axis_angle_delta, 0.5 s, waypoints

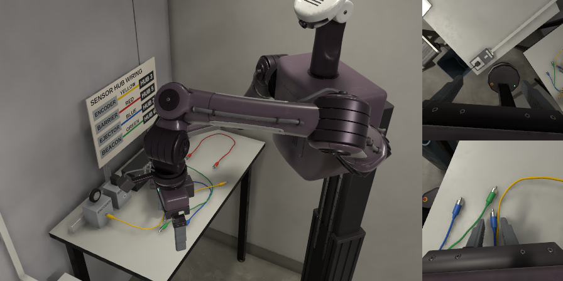R 445 -300 48, 16 41 -90, 93 -37 0, 30. L 527 227 500, 0 0 -100, 0 -100 0, 110. Base. Camera 652 844 1146, -27 -78 -57, -95 32 0

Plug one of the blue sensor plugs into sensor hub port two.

right position: 0.0 0.2 -2.9; rotation: -0.33 -0.38 -0.87 0.2
left position: 0.0 0.0 0.0; rotation: -0.70 -0.71 0.09 0.1
base: 0.0 0.0 0.0
